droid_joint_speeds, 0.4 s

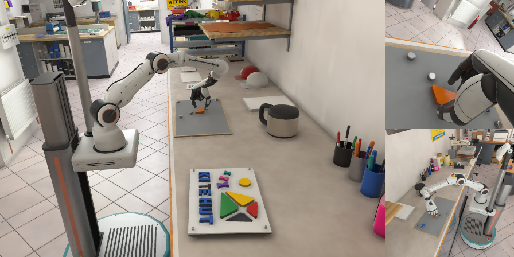R joints -29 52 57 2 105 -151, 560 415 52, 0 0 -100, -76 64 0, 37, tips 22 26 177, 22 108 178, 9 62 106, -14 57 94, -31 56 85. Torso joints 530. Base. Camera 378 -1397 764, 6 90 -43, 100 -9 -4

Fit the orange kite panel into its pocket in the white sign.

[0.00, 0.03, 0.01, 0.02, -0.05, 0.00, 0.78, 0.000, 0.017, 0.000, 0.000, -0.008, 0.000, 0.000, 0.000, 0.000, 0.000, 0.000, 0.000, 0.000, 0.000, 0.000, 0.000, 0.000, 0.000, 0.000]
